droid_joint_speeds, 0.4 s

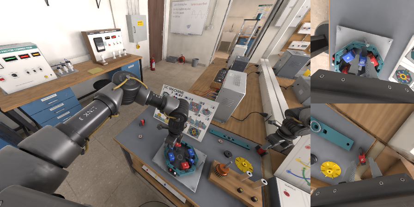R joints 88 45 -126 43 -62 25 -107, 571 -596 81, 0 0 -100, 37 -93 0, 38. L joints 93 -6 -113 90 -66 3 72, 462 -23 104, 0 0 -100, 91 -40 0, 18. Torso joints 786. Base. Camera 134 16 692, 75 15 -65, 19 -98 0

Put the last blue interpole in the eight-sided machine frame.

[0.00, 0.00, 0.00, -0.01, 0.00, 0.00, 0.00, 0.66, -0.05, -0.02, -0.03, -0.04, 0.02, -0.03, -0.02, 1.00, 0.000, 0.000, 0.000, 0.000]
